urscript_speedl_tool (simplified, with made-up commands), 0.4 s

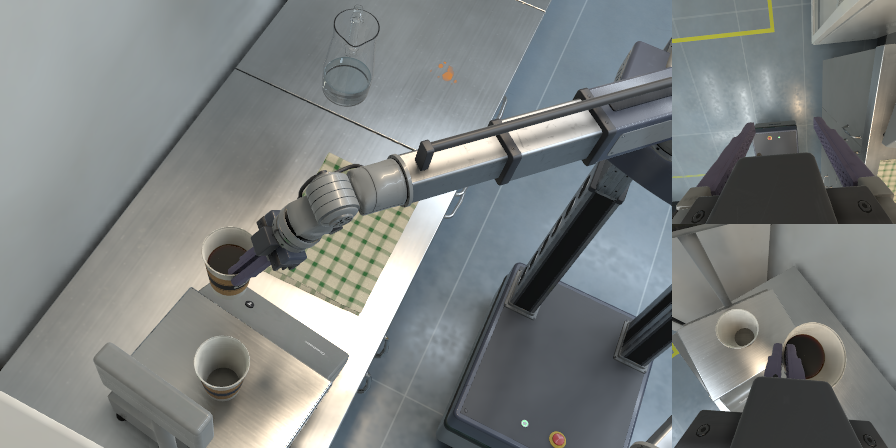R -31 1102 557, -53 84 -9, -36 -13 93, 5. L 408 1139 160, 0 100 0, -90 0 44, 80. Camera 1434, 9 85 51, 99 -11 0

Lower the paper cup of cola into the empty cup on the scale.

right: speedl(in_tool([0.087, -0.204, 0.022, 0.15, 0.04, -0.23]), a=5)
right: rq_move(236)
left: speedl(in_tool([0.001, 0.001, 0.000, 0.00, 0.00, 0.00]), a=5)
left: rq_move(0)
